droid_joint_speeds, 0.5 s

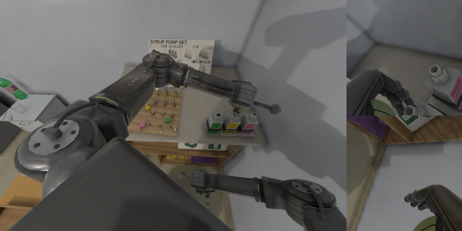R joints 56 2 -126 92 -135 94 -83, 241 -77 686, -36 -56 -75, 91 -4 -40, 96, tips 15 -12 123, 21 106 124, 4 106 125, -13 107 122, -28 104 102. L joints 82 21 -95 92 43 -75 86, 564 34 942, 3 -3 -100, -100 -9 -3, 11, tips 16 -32 125, 24 -61 126, 5 -55 123, -10 -43 56, -22 -41 51. Torso joints 463. Base. Head 37 53. Camera 82 45 1423, 47 36 -80, 61 -79 0

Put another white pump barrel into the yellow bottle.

[0.00, 0.00, 0.00, 0.00, 0.00, 0.00, 0.00, 0.00, 0.000, 0.000, 0.000, 0.000, 0.000, 0.000, 0.000, 0.000, 0.000, 0.000, 0.000, 0.000, 0.000, 0.000, 0.000, 0.00, -0.01, 0.00, -0.01, 0.00, 0.00, 0.00, 1.00, -0.003, 0.021, 0.005, 0.003, -0.015, 0.006, -0.001, -0.006, 0.003, 0.000, 0.000, 0.000, 0.000, 0.000, 0.000, 0.000, 0.000, 0.000, 0.000, 0.00, 0.00]
